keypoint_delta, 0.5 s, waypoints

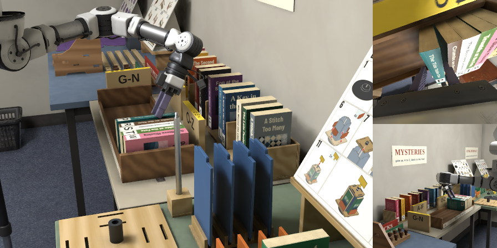R -99 512 1392, -45 85 -27, 26 -17 -95, 42. Base. Camera 630, -1 37 93, 100 2 0

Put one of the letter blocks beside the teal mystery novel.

R500468512518509483545512493 B499501500
